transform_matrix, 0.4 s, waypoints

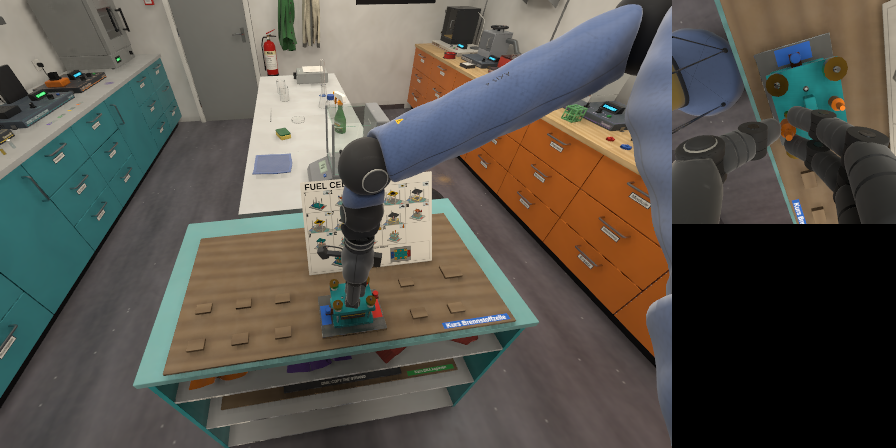R 534 -79 166, 1 1 -100, 97 -24 1, 3, tips 0 -14 177, 15 12 179, -15 11 178. Base. Head -4 42. Camera 140 -11 758, 74 -4 -67, -6 -100 0
matrix: 0.239 0.971 0.010 0.534 0.971 -0.239 0.009 -0.079 0.011 0.007 -1.000 0.166; gripper: 0.003; thumb: 0.000 -0.014 0.177; index: 0.015 0.012 0.179; middle: -0.015 0.011 0.178
base: 0.000 0.000 0.000
head: -0.063 0.733

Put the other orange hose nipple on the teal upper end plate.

matrix: 0.237 0.971 0.006 0.534 0.971 -0.237 0.004 -0.081 0.005 0.005 -1.000 0.160; gripper: 0.001; thumb: 0.000 -0.010 0.175; index: 0.015 0.010 0.178; middle: -0.015 0.009 0.178
head: -0.066 0.733
